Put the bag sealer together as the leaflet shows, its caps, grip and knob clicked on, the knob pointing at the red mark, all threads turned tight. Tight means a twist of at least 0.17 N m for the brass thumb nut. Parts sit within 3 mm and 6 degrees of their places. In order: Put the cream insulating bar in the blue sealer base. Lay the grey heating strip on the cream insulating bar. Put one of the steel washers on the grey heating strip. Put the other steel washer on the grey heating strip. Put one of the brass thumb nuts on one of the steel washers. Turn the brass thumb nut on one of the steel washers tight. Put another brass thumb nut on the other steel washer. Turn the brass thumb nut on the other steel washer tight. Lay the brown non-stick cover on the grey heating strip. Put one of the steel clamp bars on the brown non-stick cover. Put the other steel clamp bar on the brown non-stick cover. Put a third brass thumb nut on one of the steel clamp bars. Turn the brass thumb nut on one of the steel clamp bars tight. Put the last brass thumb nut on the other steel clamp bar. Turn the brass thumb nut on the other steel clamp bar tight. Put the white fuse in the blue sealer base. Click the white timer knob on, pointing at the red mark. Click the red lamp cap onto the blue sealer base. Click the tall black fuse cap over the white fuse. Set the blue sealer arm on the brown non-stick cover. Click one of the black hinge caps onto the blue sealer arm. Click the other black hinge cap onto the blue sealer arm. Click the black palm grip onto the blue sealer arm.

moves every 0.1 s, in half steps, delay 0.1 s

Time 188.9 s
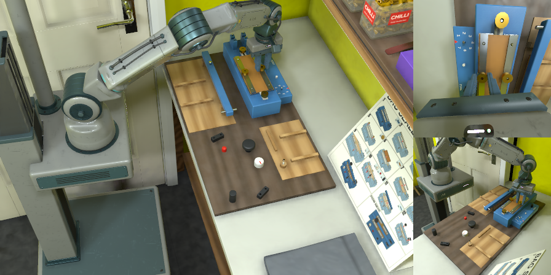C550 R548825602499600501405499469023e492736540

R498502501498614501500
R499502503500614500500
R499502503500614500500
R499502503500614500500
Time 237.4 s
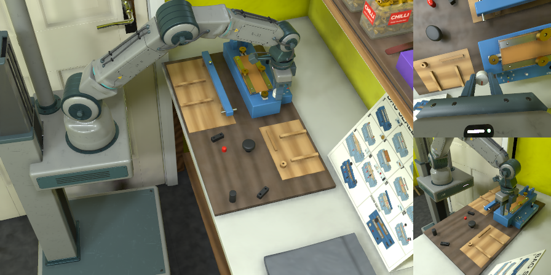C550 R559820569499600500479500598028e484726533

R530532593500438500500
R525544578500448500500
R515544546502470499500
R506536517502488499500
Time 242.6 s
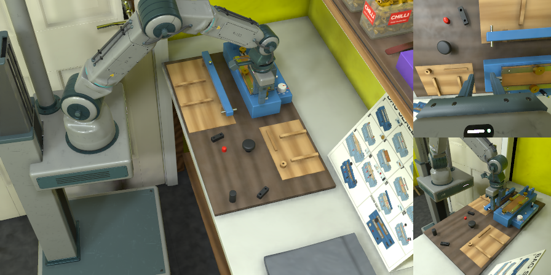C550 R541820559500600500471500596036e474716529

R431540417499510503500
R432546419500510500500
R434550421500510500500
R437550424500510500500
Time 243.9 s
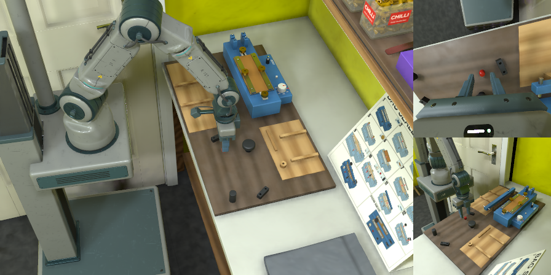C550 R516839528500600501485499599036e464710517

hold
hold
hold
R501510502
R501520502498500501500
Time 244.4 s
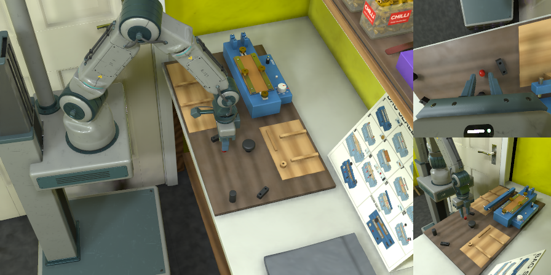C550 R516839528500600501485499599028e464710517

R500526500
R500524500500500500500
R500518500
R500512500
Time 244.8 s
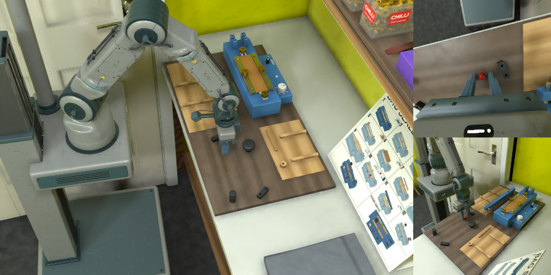C550 R516844529499600500485500599028e468712518

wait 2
R500500500
hold
R500500500500500500471
hold
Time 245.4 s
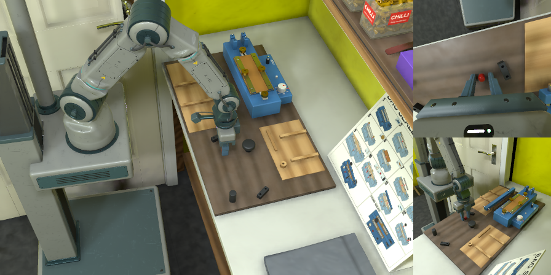C550 R516846529500600500485500599028e469713518

hold
hold
hold
hold
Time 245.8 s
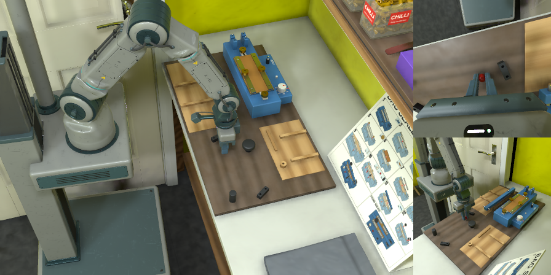C550 R516846529500600500485500599014e469713518

R505480509500498500500
R513458519500496500500e479486501
R526438542500492500500
R539432561500490500500
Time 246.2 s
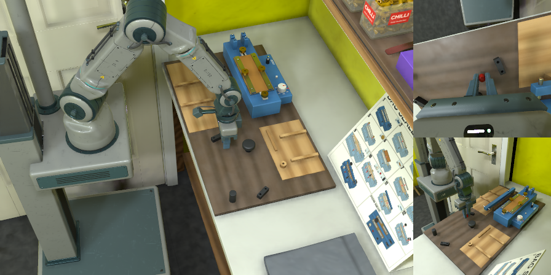C550 R518840531500600500483500599014e467711518

R546432577500486500500
R550438581500486500500
R552442582500484500500
R553446586501484502500
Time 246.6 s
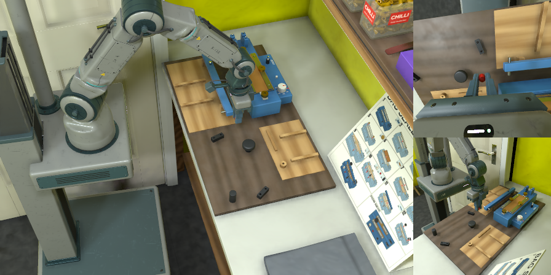C550 R528826547500600500473500596014e465709523

R555452589500484500500
R557462591500484500500
R558474593500484500500
R560488594502482499500
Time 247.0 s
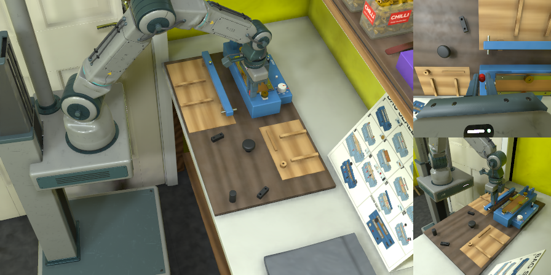C550 R539817566499600500462500593014e470713529

R561498596502482499500
R561506596500482500500
R560520594499484498500
R556538587499484498500
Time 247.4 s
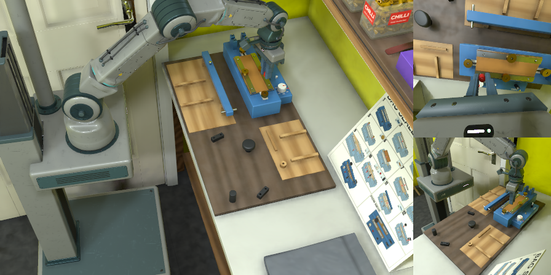C550 R551817586498600500450500587014e482723539

R547558573501486497500
R538570559501488497500
R525560538
R513542521500496500500e520540510
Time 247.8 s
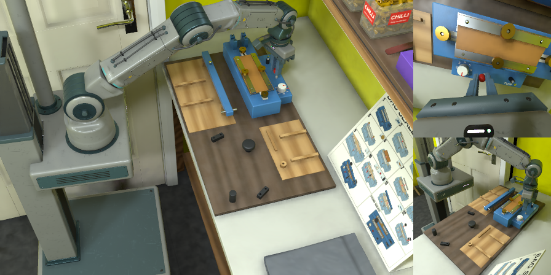C550 R560829601499600500443500582014e492739550

R504520507e511520501
hold
hold
hold
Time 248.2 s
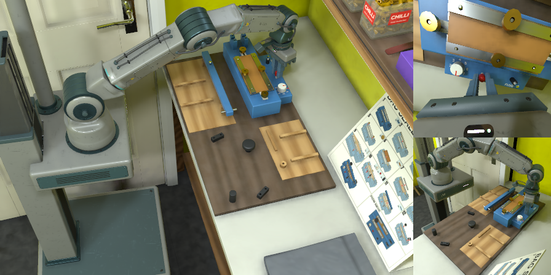C550 R561833602499600500442500581014e495745552

R500506500
R498508501500502500500
R498508501500512500500
R499504498500522500500
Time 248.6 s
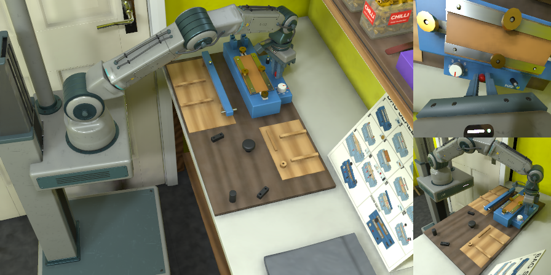C550 R561834602499600500443500582014e495745552

R499504498500528500500
R500504500500528500500
R500502500500528500500
R500502500500528500500
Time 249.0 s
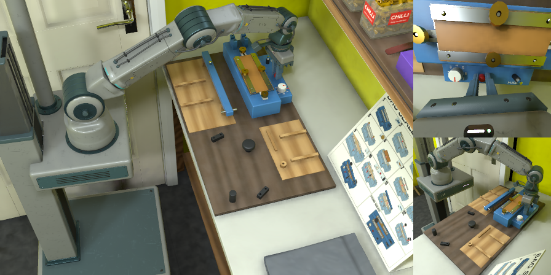C550 R561834602499600500460500592014e495745553

R500502500500518500500
hold
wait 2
R500502500
R500506500
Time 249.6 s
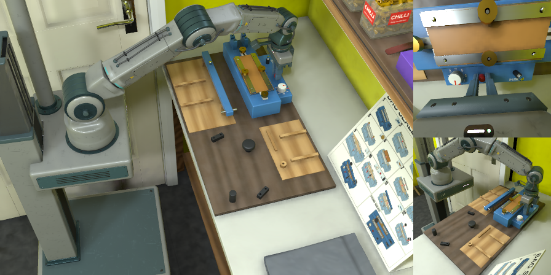C550 R561835602499600500470500595014e494745554

R500512500
R500516500
R500518500
R500522500500500500500
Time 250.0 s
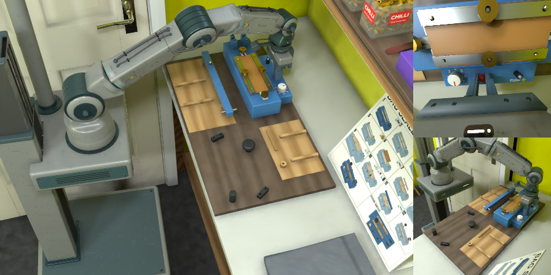C550 R561836602499600500470500595014e495745554

hold
hold
R497512499
R497502499
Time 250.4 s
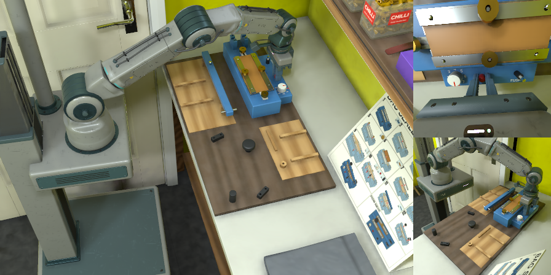C550 R561836602500600500470500595014e495745554

R497498499
R498494501
hold
hold
R498494501500500500511
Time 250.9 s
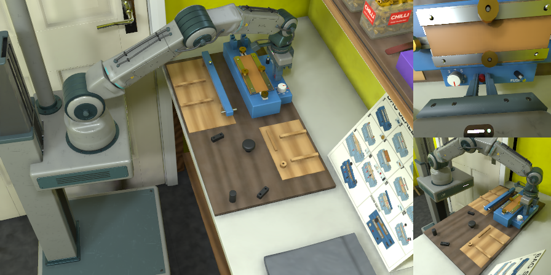C550 R561836602499600500470500595014e494745554

hold
hold
hold
hold
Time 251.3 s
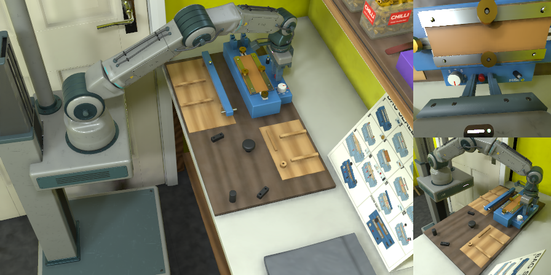C550 R561835602499600500470500595025e494744554

hold
R499482498500500500508
R498462492500502500500
R489440468500508500500
R480432439500514500500
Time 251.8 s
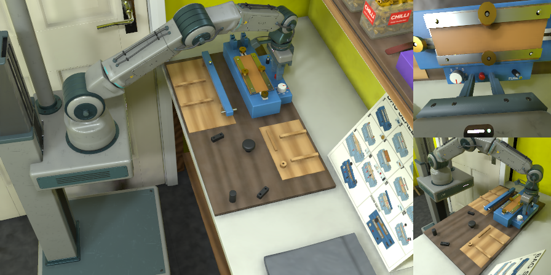C550 R561832602499600500470500595033e493742554

R473434416500518500500
R469444405500520500500
R467464399501522502500
R465482394501524502500e459448438
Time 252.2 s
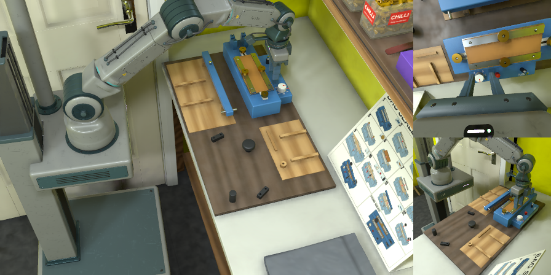C550 R556819586500600500482500598033e485728544

R465494392500524500500
R463498392500524500500
R463502392500524500500
R464506390501524502500
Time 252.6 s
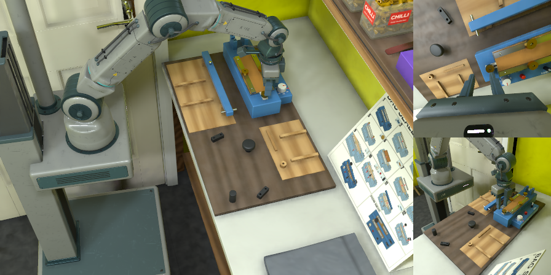C550 R549816564500600501499499600033e476718532

R464510390499524503500
R465512392498524501500
R463514394500524500500
R463514392500524500500
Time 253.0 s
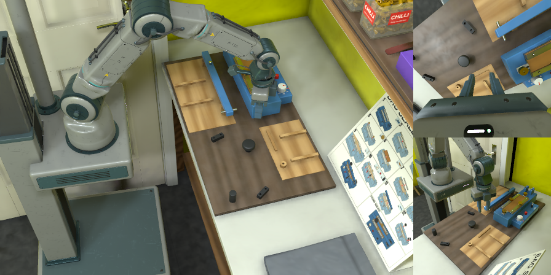C550 R542818541500600500517500599033e469712524

R465516392500524500500
R465518394500524500500
R465520392501524502500
R463520394501524502500e486500458
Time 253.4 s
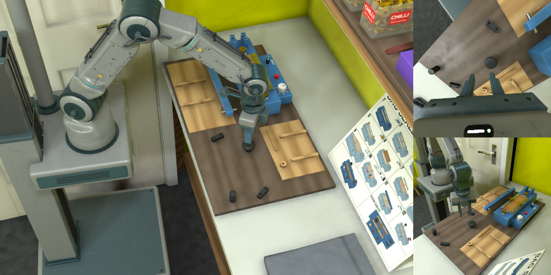C550 R534822519500600501533499594033e464710517

R465524394498524501500e488502458
R464528396498524501500
R467532399500522500500
R470536409500520500500
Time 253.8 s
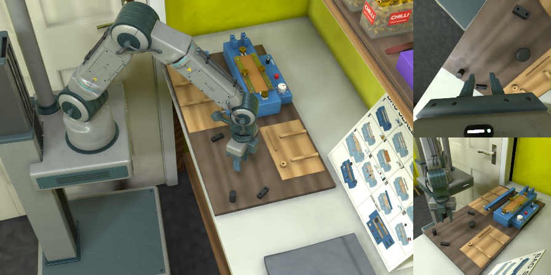C550 R527827497499600501549500587033e462710508

R476534434500514500500
R486526463498508501500
R494512483498504501500
hold
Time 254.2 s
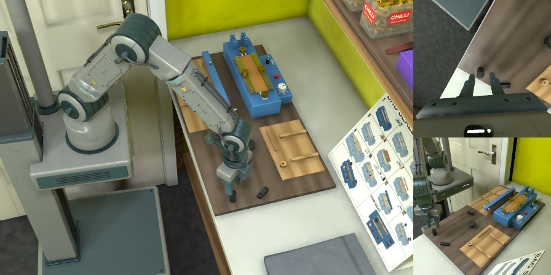C550 R523833482499600501558500581033e463713502

R500500500
hold
hold
hold
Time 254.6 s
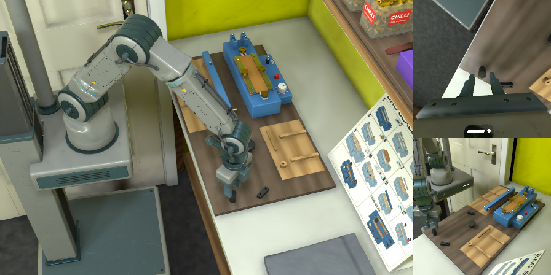C550 R522834482499600500559500581033e463713501

R500512500
R502524499
R502530499
R499528498
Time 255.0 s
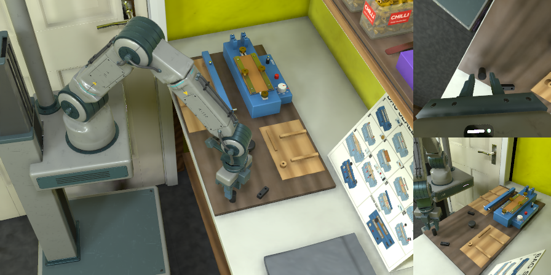C550 R523837482499600501559500581033e464714501

R498522501
R500516500
hold
R500502500
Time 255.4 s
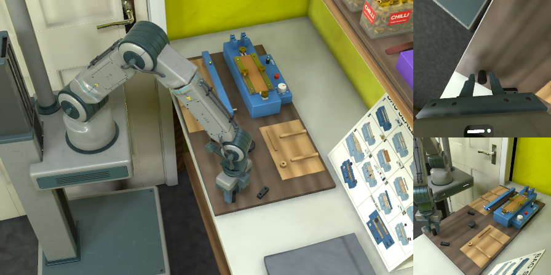C550 R523841481499600500559500581033e467717500

hold
hold
R500500500500500500467
hold
hold
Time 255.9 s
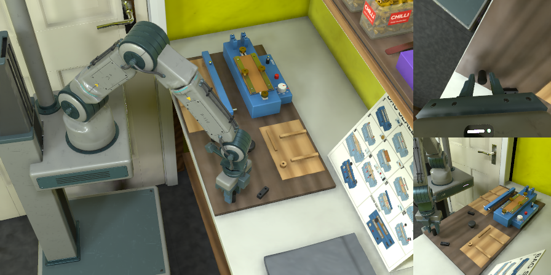C550 R523841481499600500559500581028e467717500

hold
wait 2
R504484513500498500500
R508468531500494500500
R514460563500486500500
